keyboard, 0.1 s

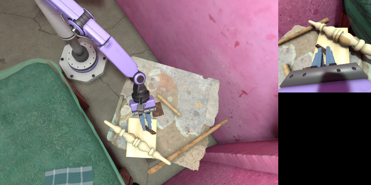R 40 903 98, 18 62 -76, -97 0 -23, 14. Camera 1639, 1 97 26, 100 -1 0

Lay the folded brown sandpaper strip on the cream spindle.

> a1 w2 e1 x1
